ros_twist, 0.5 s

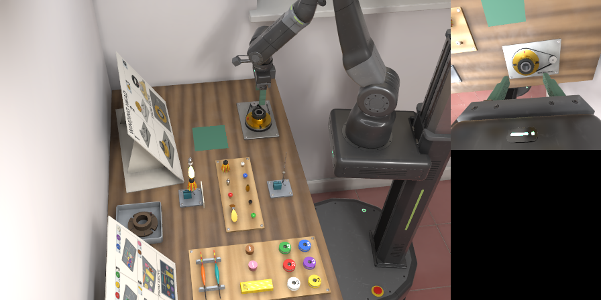R 415 -159 148, 0 0 -100, 15 -99 0, 72. Camera 466 1254 1341, 4 -69 -72, -100 -5 0

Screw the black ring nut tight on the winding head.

twist: {linear: {x: 0.001, y: 0.000, z: 0.007}, angular: {x: 0.00, y: 0.00, z: 0.00}}
gripper: {position: 0.072}
